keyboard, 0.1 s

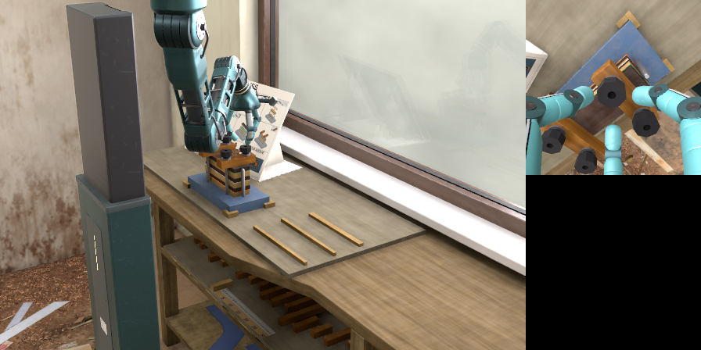R -60 695 2067, 0 100 0, -66 0 -75, 45, tips 0 -31 152, 27 15 152, -27 15 152. Base. Camera 926, 0 37 93, 100 0 0

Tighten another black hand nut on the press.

> w1
